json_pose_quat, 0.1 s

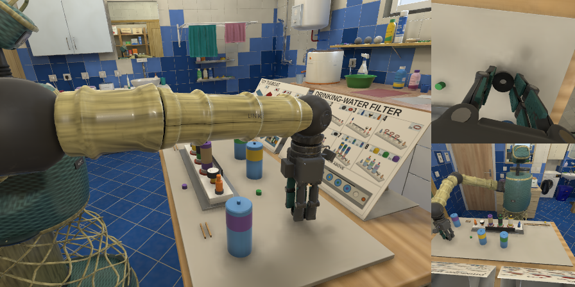R 890 -350 61, 0 0 -100, 2 -100 0, 39. Base. Camera 671 -818 431, 4 93 -37, 100 -6 -5
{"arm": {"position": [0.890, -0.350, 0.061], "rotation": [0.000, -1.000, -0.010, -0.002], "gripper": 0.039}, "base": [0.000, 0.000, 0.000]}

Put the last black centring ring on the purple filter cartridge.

{"arm": {"position": [0.861, -0.312, 0.087], "rotation": [0.000, -1.000, -0.010, -0.001], "gripper": 0.036}}
